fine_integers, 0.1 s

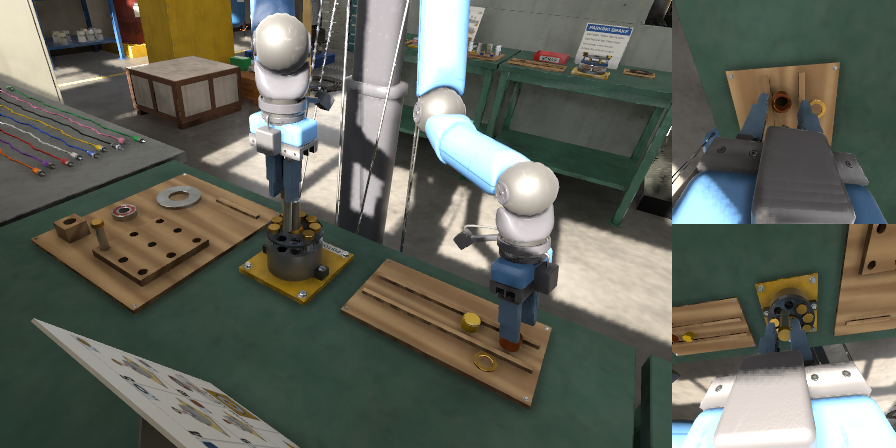R 499 168 190, 0 0 -100, 3 -100 0, 21. L 412 564 50, 6 25 -97, 97 -25 0, 44. Base. Camera 956 550 516, -71 -43 -55, -55 83 5
49897,16800,18962,31377,541,41,2077,41176,56405,4995,-23469,-18186,-3018,4425,0,0,0

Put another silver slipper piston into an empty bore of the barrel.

49495,18069,18843,31421,536,39,0,41184,56391,5001,-23467,-18182,-3003,4482,-1,0,0
